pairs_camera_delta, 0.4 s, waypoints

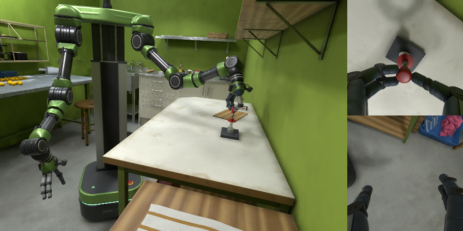R -567 350 933, 21 98 8, 7 6 -100, 126, tips 0 -75 146, 12 74 147, -12 74 147. L 304 -22 987, -6 95 31, 16 32 -93, 19, tips 0 18 128, 12 -19 130, -12 -17 129. Base. Camera 1236, 7 -95 -30

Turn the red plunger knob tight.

R: position x=+0 y=+0 z=+0 rotation rx=+0.0 ry=+0.0 rz=-0.1 | L: position x=+0 y=+0 z=-1 rotation rx=-2.2 ry=+23.1 rz=+7.9 grip=-14 thumb thumb_x=+0 thumb_y=-4 thumb_z=-2 index index_x=+0 index_y=+5 index_z=-2 middle middle_x=+0 middle_y=+2 middle_z=-1 | base forward=+0 left=+0 turn_left=+0.0
